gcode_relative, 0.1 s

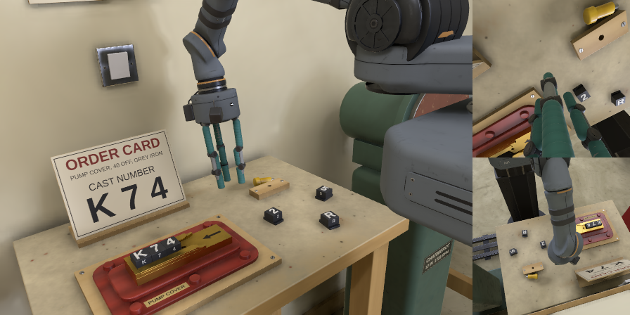R 584 94 939, -19 -1 -98, 18 -98 -3, 39. Base. Camera -86 520 1318, 77 -51 -38, -58 -82 -6

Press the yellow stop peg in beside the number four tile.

G91 G1 X12.3 Y-23.3 Z-2.6 A-1.1 B1.0 C-5.0 S39.4
